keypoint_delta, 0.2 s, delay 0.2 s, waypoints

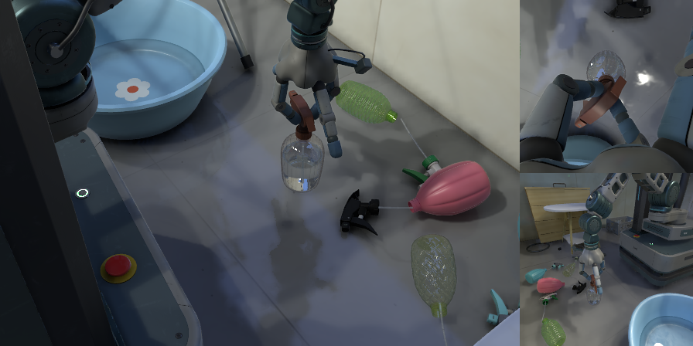R 80 788 920, 0 100 0, -93 0 -38, 15, tips 0 -18 157, 124 0 138, 0 16 157, -123 0 139. Camera 966, 0 72 70, 100 0 0

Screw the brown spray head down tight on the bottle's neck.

R499506500486500493514500505t500529481i489500508m500461469r512500509
